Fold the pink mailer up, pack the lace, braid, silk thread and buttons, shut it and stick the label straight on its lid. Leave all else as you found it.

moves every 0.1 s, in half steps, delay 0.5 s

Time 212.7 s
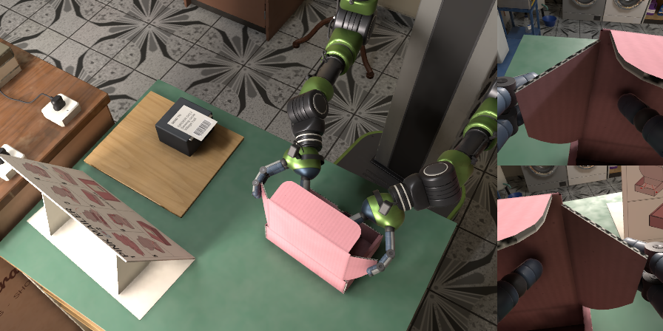C556 R505756398435537433428499569060t500461646i512538647m488539647e563741526 L548756363448537423417500556060t500539645i512462646m488461647e649741459

hold
hold
R513500501500506500500t500505499i500495500m500499500 L499500513500494500500t500495499i500505500m500501500
R522500501500508500500m500500501 L496500523500492500500m500500501
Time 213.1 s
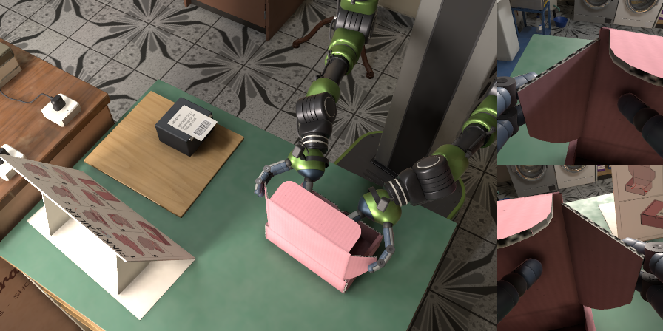C556 R506756398432535436431500573060t500461646i512538647m488537646e564741526 L548756363452536420414500552060t500539646i512462646m488462646e650741460

R530500501501512498500t500505500i500495500 L495500531500488500500t500495500i500505500
R532498501t500505500i500500499m500499500 L494500532t500495500i500500501m500501500
R530500502500492500500t500505501i500501500m500499500 L496500529499508502500t500495500i500499500m500500499
R525500503500474500500t500505500i500501500 L497498525500526500500t500495500
R522498505500458500500t500505500m500500499 L501498522500542500500t500495500i500501500
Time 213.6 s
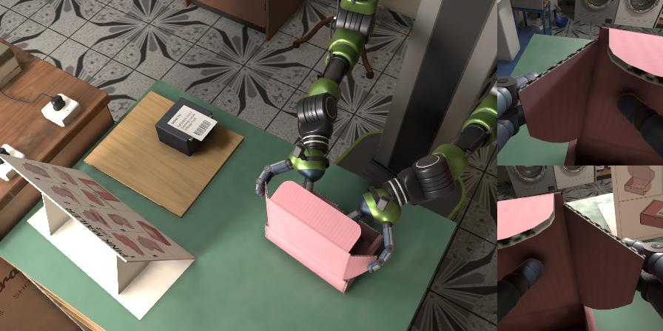C556 R506756398431535437432500574057t500463645i512536647m488538646e564741526 L548756364453536420414500551057t500537646i512464646m488461647e650741460

R522496505498452499500t500506500 L499496522500548500500t500495500i500501500m500501500
R518494504498462499500t500505500i500499500m500500499 L499496517499538502500t500495500i500501500m500501500
Rt500505500i500499500 Lt500495500i500501500m500501500
Rt500505500i500499500 L499496506t500495500i500500499m500501500
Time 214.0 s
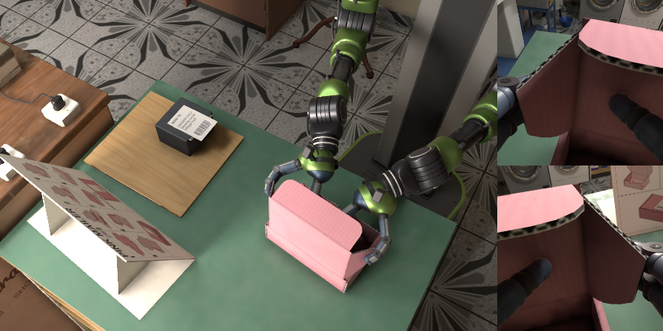C556 R511756398430536438433500574052t500469646i512536646m488540647e565741527 L547756368454536419413500550052t500531645i512464647m488459647e652741462

Rt500505500i500499500m500499501 Lt500495500
Rt500505500i500500499 Lt500495500i500501500m500501500
Rt500505500m500499501 Lt500495500i500501500m500501500
Rt500505500i500499500m500499500 Lt500495500i500501500m500501500
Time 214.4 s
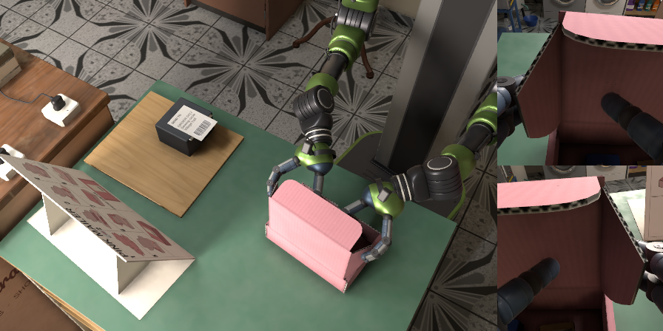C556 R514756398446536424418500558048t500476646i512540647m488542646e565741530 L547756371437536431427500568048t500525645i512461647m488458647e652741462

Rt500505500i500499500m500500499 Lt500495500i500501500m500501500
Rt500505500 Lt500495500i500501500m500501500
Rt500505500i500499500 Lt500495500i500501500m500501500
Rt500505500i500499500m500499500 Lt500495500i500501500m500501500
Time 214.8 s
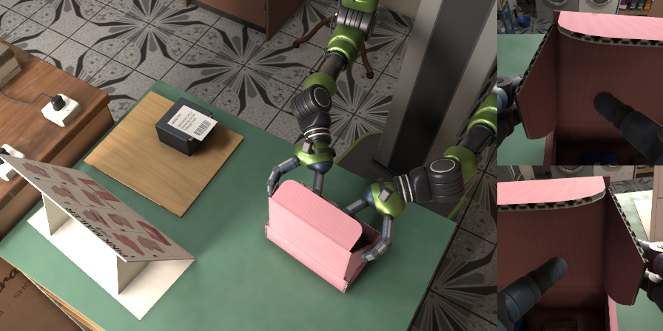C556 R515756398448536423417500556044t500482646i512542647m488544647e565741530 L547756372435536433428500570043t500518645i512459647m488457647e652741462

Rt500505500 Lt500495500i500501500m500501500
Rt500502499m500498500 Lt500495500i500501500m500501500
Rt500504497i500495500m500494500 Lt500497499i500503500m500504500
Rt500507496i500491500m500491500 Lt500495497i500507500m500507500
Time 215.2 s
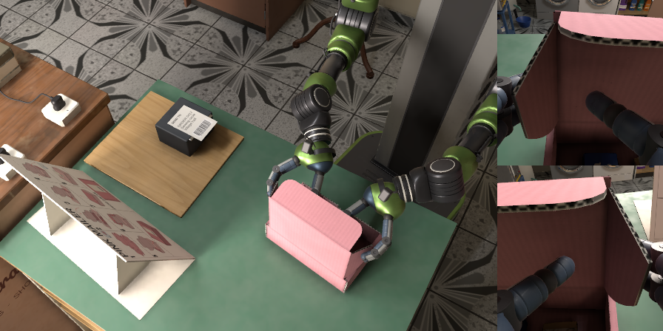C556 R515756398448536423417500556039t500488646i512543646m488545646e565741529 L546756372435536433428500570038t500512645i512458647m488456647e652741462

Rt500507496i500490499m500490500 Lt500493495i500510499m500510499
Rt500506497i500491499m500491499
Rt500505499i500492500m500492500 Lt500495498i500509499m500509499
Ri500493500 Lt500496499
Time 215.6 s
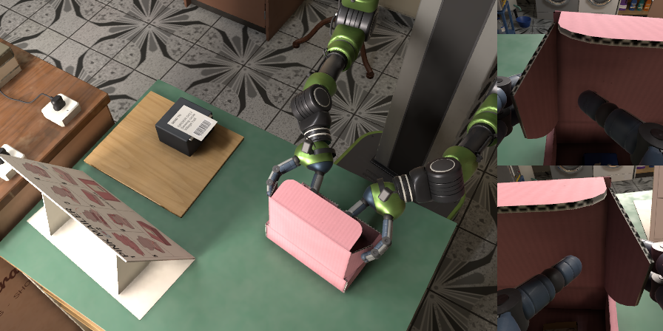C556 R515756398448536423417500556035t500493645i512543646m488546646e565741529 L546756372435536433428500570032t500506645i512458647m488456647e652741462

Rt500503500i500493500m500494500 Lt500497500i500507499m500506500
Rt500503500i500493499m500494499 Lt500497500i500507499m500506500
Rt500503500i500493499m500494499 Lt500497500i500507499
Rt500503500i500493499m500494499 Lt500497500i500507499m500505499
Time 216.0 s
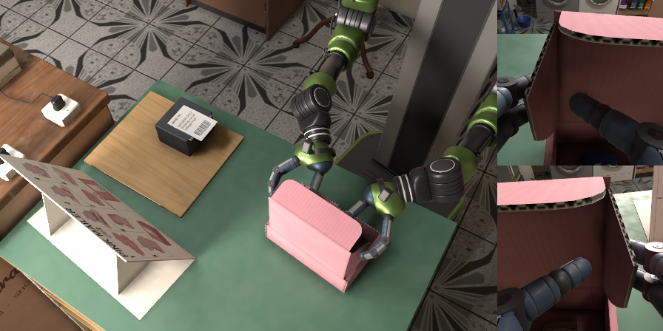C556 R515756398448536423417500556020t500500641i512537646m488538646e565741529 L547756372435536433428500570019t500500641i512464646m488462646e652741462

Rt500503499i500493499 Lt500497500i500507499m500505499
Rt500503499i500493499m500495499 Lt500497499i500507499m500505499
Ri500493499m500495500 Li500507499m500505500
Lt500499500i500507499
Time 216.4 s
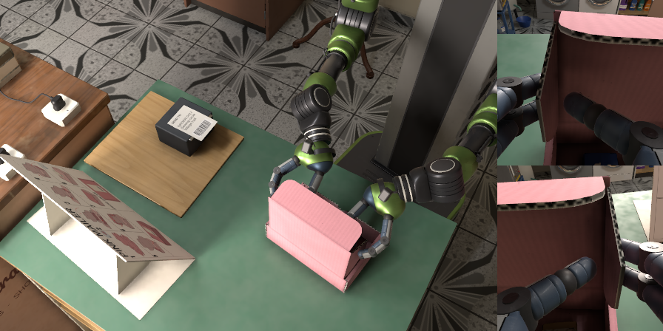C556 R515756398448536423417500556012t500504641i512533646m488533646e565741529 L547756372435536433428500569011t500496641i512468646m488467646e652741462

Ri500494499m500496499 Lm500504500
Ri500494499m500496499 Li500506499
Ri500494499 Li500506499m500504499
hold
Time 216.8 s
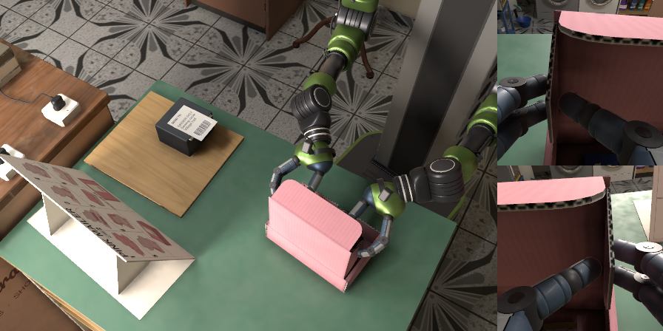C556 R515756398448536423417500556005t500508640i512530646m488530646e565741529 L547756372435536433428500569004t500492640i512471646m488471645e652741462

hold
R504500502499500502500 L500500504
R510504507497500503500 L506504511497502503500
R519510515496502505500 L512510523496502505500t500499499
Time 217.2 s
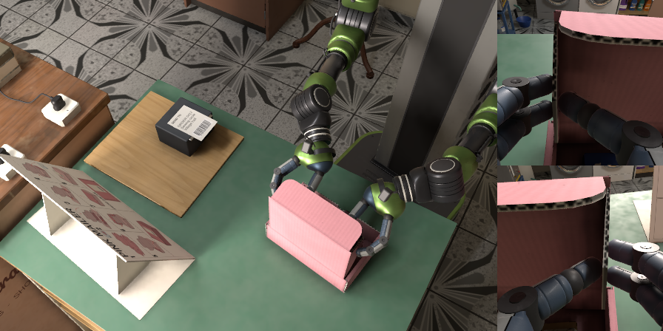C556 R515756398448536423417500556002t500508640i512528646m488527645e565741529 L547756372435536433428500569002t500492641i512473646m488473646e652741462

R525516522493502506500 L518516528493502506500m500502500
R528518526490502507500 L521520531492502507500
R528524526488500508500 L522524530489502510500
R524528524485500509500 L520528529488500512500
R522532523482498511500t500501500 L519532526484500515500
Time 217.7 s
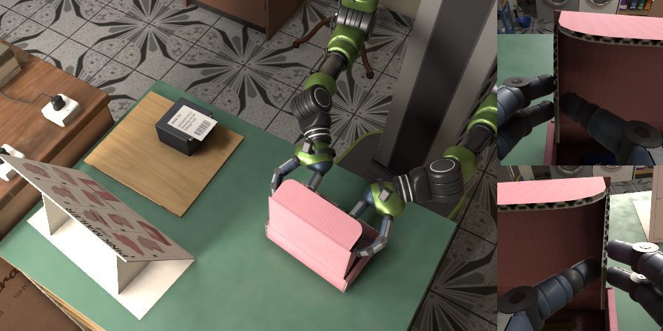C556 R515756398448535423417500556002t500508640i512528646m488527645e565741530 L547756372435536433428500570001t500492641i512473646m488474645e652741463

R521534522479498512500 L518536523483500519500
R518538523477500516500i500494499 L519538522480500520500i500506499
R516538523477500516500t500502499 L520540520480500520500
R514540522477500516500m500499500 L519540517480500520500
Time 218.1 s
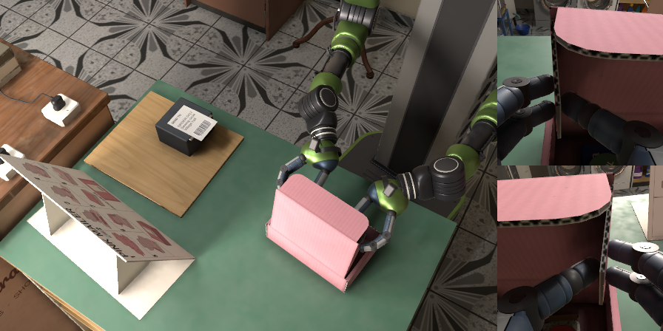C556 R518758402446530422418500557002t500508640i512528646m488527645e567741535 L549758376433530432429500570002t500492641i512473646m488474646e656740467

R511540520477500516500 L517542516480500520500
R509542519475500517500 L516542514480500520500
R505540518476502515500 L515540511481500518500
R503528512482502511500m500498500 L513530506485500513500
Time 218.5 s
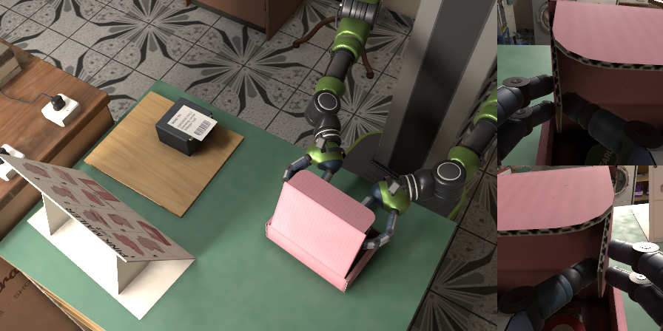C556 R522763405445518419417500556002t500508641i512528646m488526645e569741540 L552763380431517430429500570002t500492641i512473646m488474646e659740471

hold
hold
hold
Li500504499
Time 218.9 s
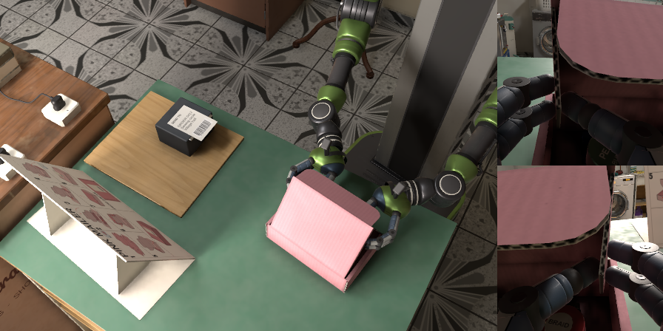C556 R524769408444502417417500556002t500508641i512528646m488526645e569741541 L555768382429502429429500571001t500492641i512473646m488474646e659739471

hold
Rt500507495i500491498m500493498 Lt500499500i500502500m500501500
Rt500510492i500488497m500490497 Lt500501500i500500501m500501500
Rt500510493i500487497 Lt500502500i500498500m500498500
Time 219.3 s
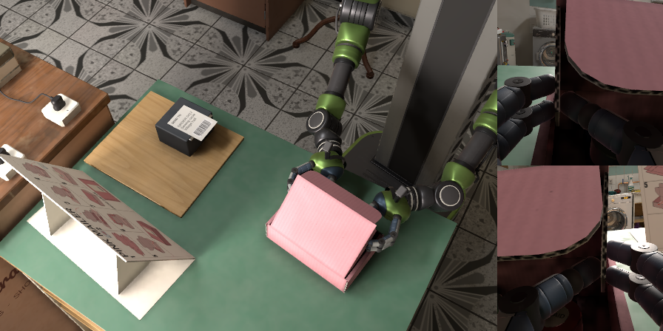C556 R524772410443493418418500557001t500508641i512527646m488526646e569741539 L556772383430493429429500571001t500492641i512474646m488474646e658740470

Rm500490498 Lt500503500i500497500m500497500
Lt500504500i500496499m500496500
Lt500514502i500492500m500492500
Lt500529504i500483500m500482500
Lt500533504i500482500m500480500
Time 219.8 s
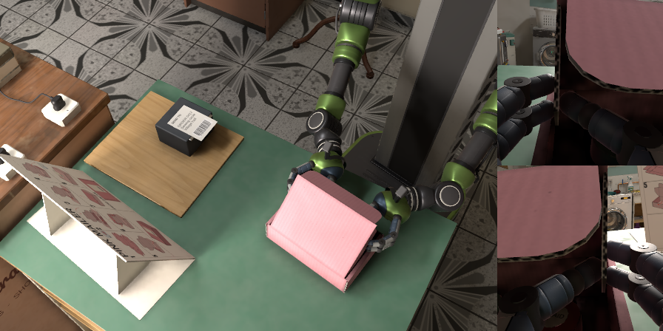C556 R524772410443493418418500557000t500510639i512526646m488526645e569741539 L556772383430493429429500571002t500493641i512473647m488474646e658740470

Lt500525502i500491500m500488500
R501500503 Li500501500m500499500
L507498499t500506500i500505500m500506500
L519496493501500498500i500507500m500508500
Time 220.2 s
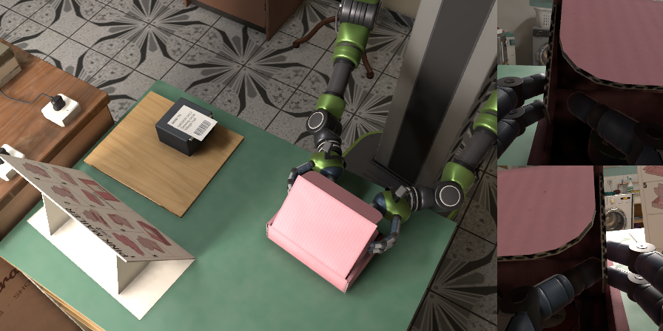C556 R524772410443493418418500557000t500510639i512525646m488525645e569741539 L556772383430493429429500571020t500503642i512466646m488466646e658740470

L529496498i500507500m500508500
L535496514503500499500i500507500m500508500
L540496529i500507500m500508500
L541496540m500506500
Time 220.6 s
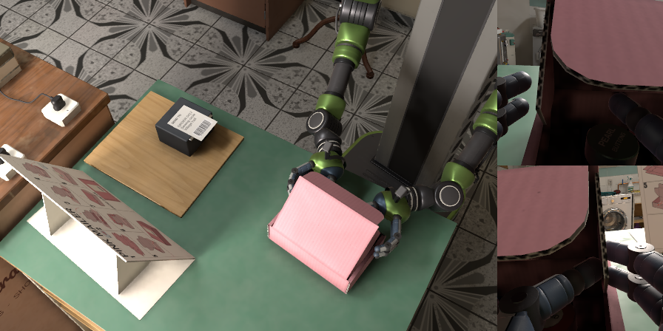C556 R524772410443493418418500557000t500510639i512525646m488525645e569741539 L556772383430493429429500571061t500532645i512455646m488452646e658740470

L551492534503500497500
L562486517509502491500
L559484505509504489500
L542488499
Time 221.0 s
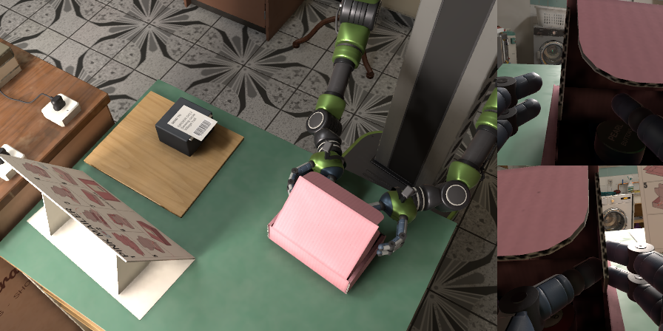C556 R524772410443493418418500557000t500510639i512525646m488525645e569741539 L560772383429495429429500571054t500534645i512463646m488462646e659739472

hold
Ri500490497m500489497
hold
hold
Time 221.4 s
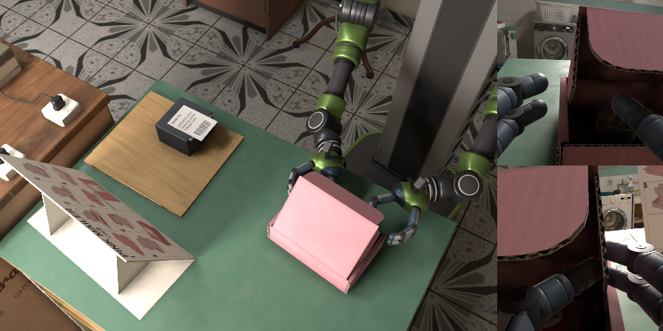C556 R524772410443493418418500557000t500510640i512525646m488525645e569741539 L568770387429498430430500571050t500534645i512467647m488466646e662737480

L511496494510488493500
L524494487517476488500
L531488481523468482500
L533482475525468478500
L527470468529474476500
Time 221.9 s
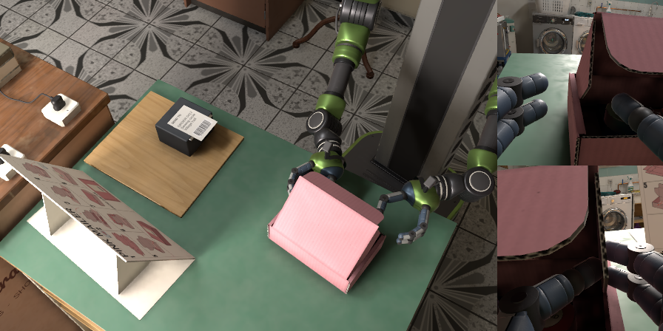C556 R524772410443493418418500557000t500510640i512525646m488525645e569741539 L572770387428502431431500572050t500534645i512467647m488467646e661736484

L521458459528480471500
L508444449529492469500
L500436443530504467500
L493432438531512466500
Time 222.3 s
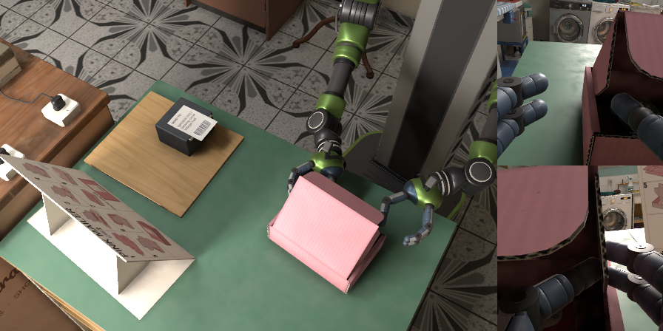C556 R524772410443493418418500557000t500509640i512525646m488525645e569741539 L575769385437513423423499563050t500534645i512467647m488467646e664735487

L491432437532516464500
L489432438530518463500
L485432441532520464500
L477438450532520464500
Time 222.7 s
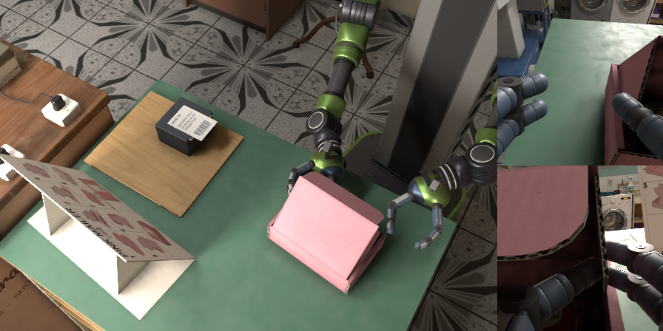C556 R524772410443493418418500557000t500509640i512525646m488525645e569741539 L578763378447534422418503557050t500534645i512467647m488467646e664734488

L463446466531520466500
L439466494529520465500
L413484522529520465500
L394500546528520467500
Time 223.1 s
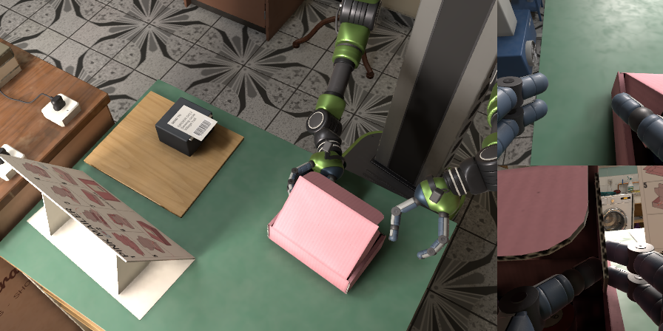C556 R524772410443493418418500557000t500510640i512525646m488525645e569741539 L576753369449556434425508565050t500534645i512467647m488467646e654740473

L381508558528520467500
L377514563527520468500
L382514561527520470500
L416510545521514479500
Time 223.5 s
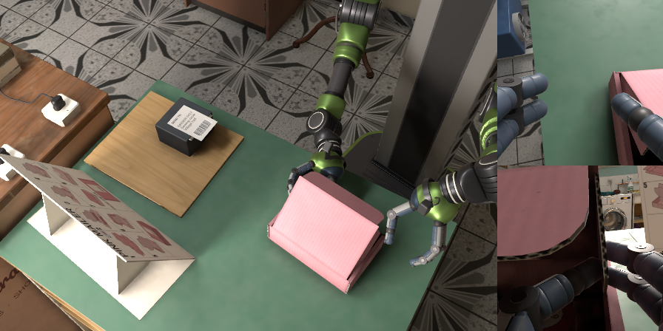C556 R524772410443493418418500557000t500510640i512525646m488525645e569741539 L570746364456575451434510574050t500534645i512467647m488467646e643741449

L453504527
L483500512
hold
hold
